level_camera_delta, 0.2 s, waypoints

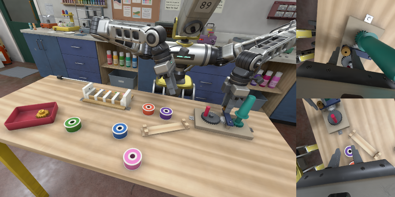R 116 268 473, 41 90 -16, -36 0 -93, 34. L 361 345 468, 0 100 0, -15 0 -99, 35. Base. Camera 411, 3 56 83, 100 -5 0

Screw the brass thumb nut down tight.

R500500500500500500500 L500500500500512500500 B500500500
